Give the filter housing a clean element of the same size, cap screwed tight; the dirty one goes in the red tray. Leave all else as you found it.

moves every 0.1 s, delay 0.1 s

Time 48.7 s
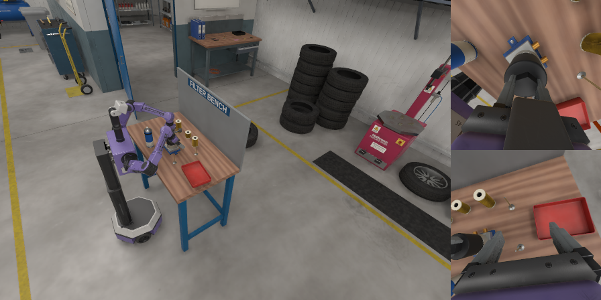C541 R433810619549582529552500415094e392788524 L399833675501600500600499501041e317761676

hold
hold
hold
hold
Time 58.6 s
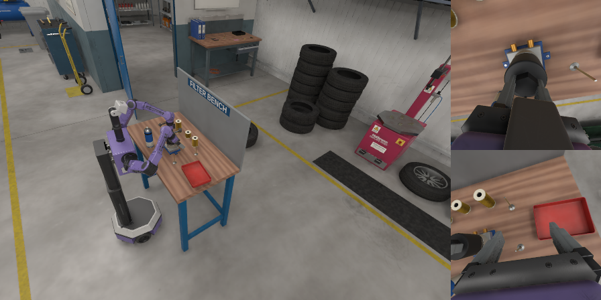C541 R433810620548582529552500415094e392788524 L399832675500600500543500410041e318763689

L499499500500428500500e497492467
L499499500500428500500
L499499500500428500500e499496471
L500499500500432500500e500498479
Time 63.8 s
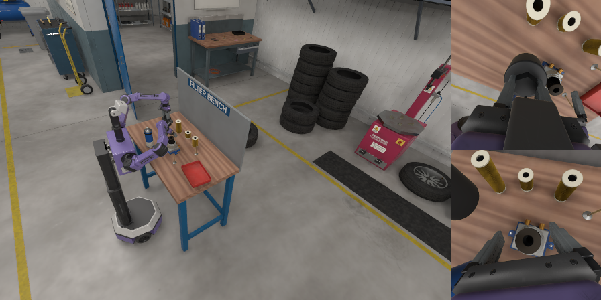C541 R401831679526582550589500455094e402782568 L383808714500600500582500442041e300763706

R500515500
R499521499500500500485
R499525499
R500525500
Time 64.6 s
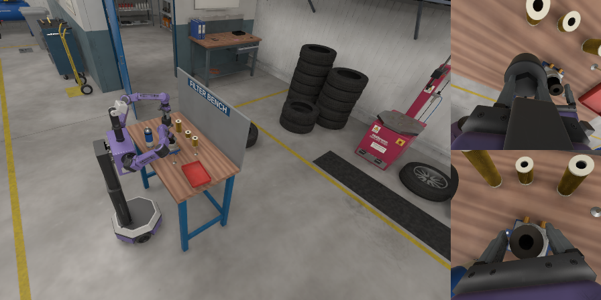C541 R401844679526582550589500455079e405786570 L383808714500600500582500442041e300763706

R499508499
hold
hold
R500500500500500500460
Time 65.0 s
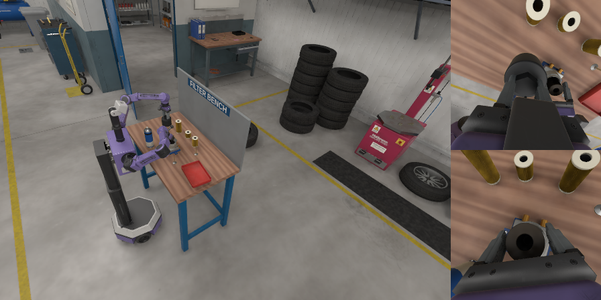C541 R401847678526582550589500455079e405787570 L383808714500600500582500442041e300763705

R500500500500500500460
R500500500500500500460
R500499500500500500490
R500499500500500500490
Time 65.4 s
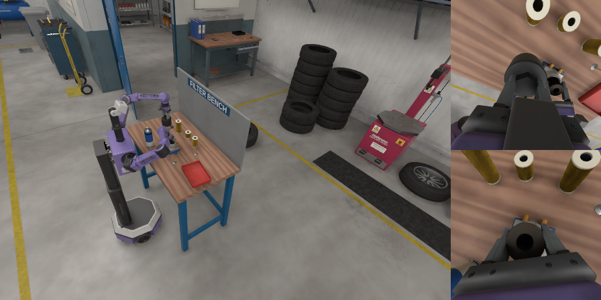C541 R401847678526582550589500455061e405787570 L383808714500600500582500442041e300763705

R500499500500500500490
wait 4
R500498500
R500496499
R499492499
R499487499
R499479498
R499470498
R498457498
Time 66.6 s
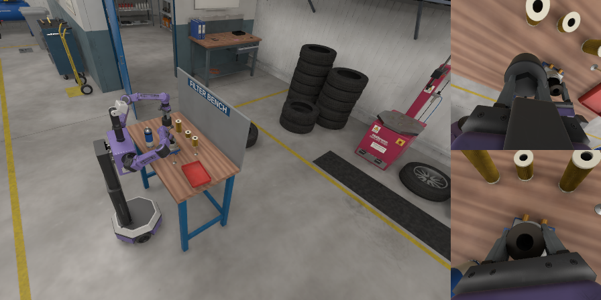C541 R402847678525584549589500455061e405787570 L383809715500600499582500443041e300763705

R498446498
R497436499 L496498497501500499500
R497420496
R497423493500501500500
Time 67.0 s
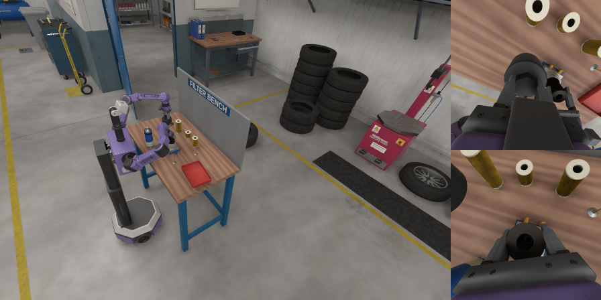C541 R402831679526582551589500455061e402781568 L383809714500600500582500442041e300762705

R501433493500502500500
R510450490500504500500
R517464482500506500500
R526481470500509500500
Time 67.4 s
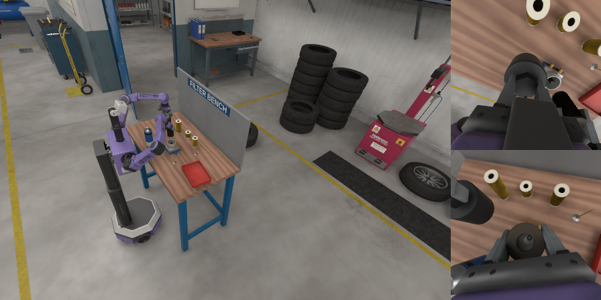C541 R403810676527582550588500452061e397776565 L383809714500600500582500442041e300763705

R532495459500512500500
R539508450500514500500
R543516446500516500500
R545521444499516500500
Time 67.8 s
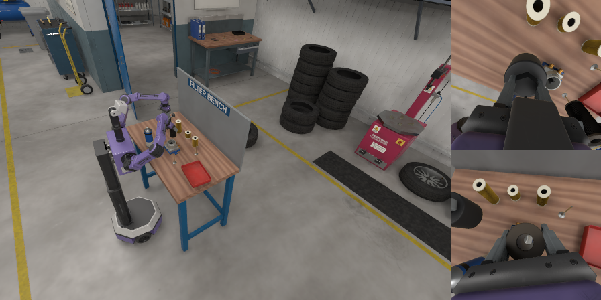C541 R411808666532582547583500444061e398777557 L383808714500600500582500442041e300763705

R545522444499517500500
R544522443499517500500
R544522443500517500500
R544521442500517500500
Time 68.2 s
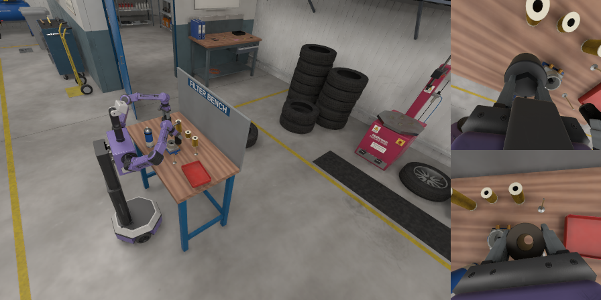C541 R428815646541582539569500428061e398784540 L383809714500600500582500442041e300763705

R545522442500517500500
R545522443499517500500
R545522443499518500500
R545522443499517500500
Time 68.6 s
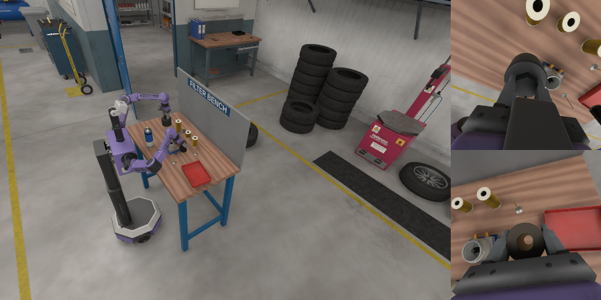C541 R442822628547582532555500417061e397791528 L383808714500600500582500442041e300763705

R544522443500517500500
R544522442500517500500
R544522443500517500500
R541523447499516500500
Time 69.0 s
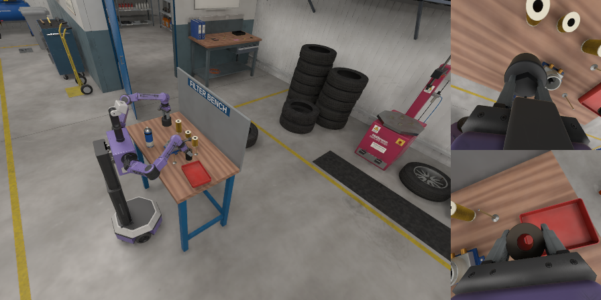C541 R456829610552582522539501408061e395799520 L383808714500600500582500442041e300763705

R537524453499515499500
R529523462499512499500
R522521471499509499500
R513517482500505500500
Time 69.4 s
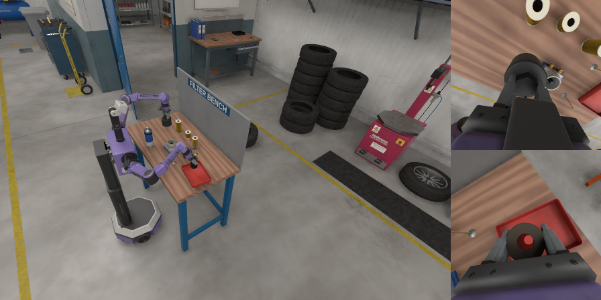C541 R468837595555582514524500403061e394805516 L383808714500600500582500442041e300763705

R507513491500503500500
hold
R501503499
hold
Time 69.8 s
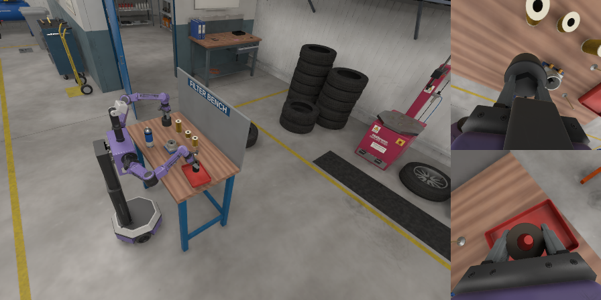C541 R471841592555582512520500402061e394806516 L383808714500600500582500442041e300763705

hold
hold
R500503500
R500508500
R500517501
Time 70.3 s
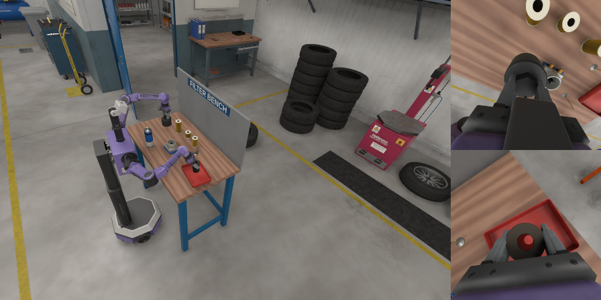C541 R471842592556582511520500402061e394806516 L383808714500600500582500442041e300763705

R501525501
R500530500
R500530500
R500525500
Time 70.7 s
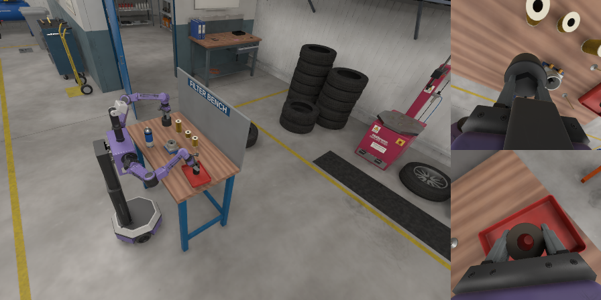C541 R471851592556582511520500402061e394809515 L383808714500600500582500442041e300763705

R499520500
R500513500
R499509500
hold
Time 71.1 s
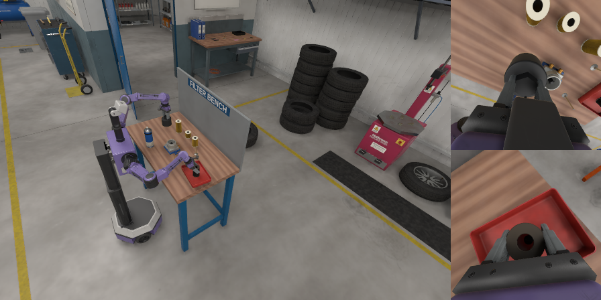C541 R471856592556582511520500402061e395810515 L383808714500600500582500442041e300763705

hold
hold
hold
R502512500500500501533
hold
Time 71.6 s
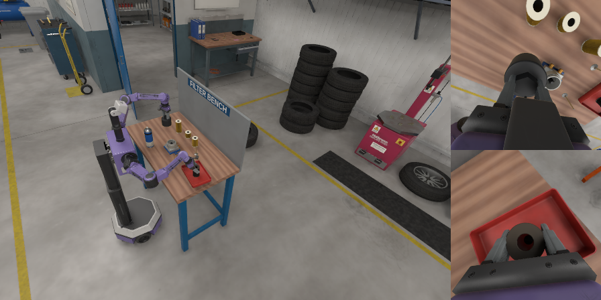C541 R471856592556582511520499402063e395810515 L383808714500600500582500442041e300763705

hold
hold
R500497500
R499493500
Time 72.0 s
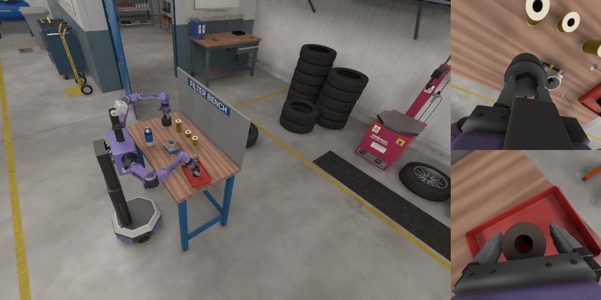C541 R472859592555583511520500402094e395810516 L383808714500600500582500442041e300763705

R500485500
R500477500
R500466500
R499455501
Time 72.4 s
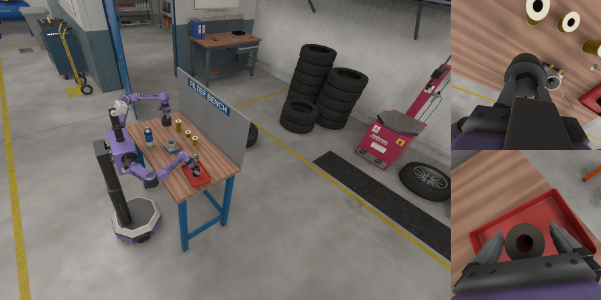C541 R472855592555583511520500402094e395809516 L383808714500600500582500442041e300763705

R498450505500499500500
R498451513500498500500
R497458524500496500500
R495468538500493500500 L500499500
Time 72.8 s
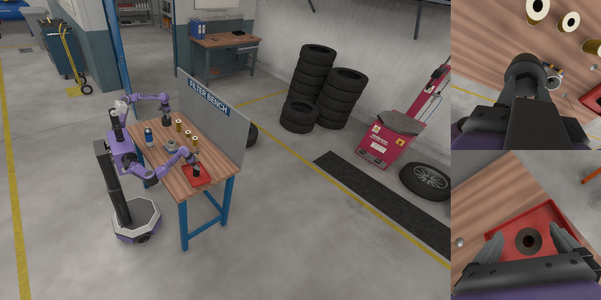C541 R472841593555582512521500402094e395805517 L383808714500600500582500442041e300763705

R494477551500491500500
R492486562500489500500
R491492570500488500500
R490494574501487500500
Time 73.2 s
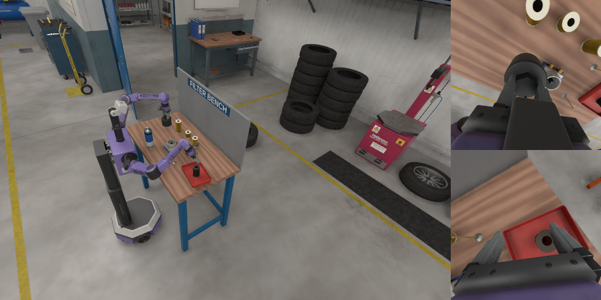C541 R470832610554583517531499405094e400794530 L383808714500600500582500442041e300763705

R490496575501487500500
R490498575501486500500
R490501575501486499500
R490504575501486499500
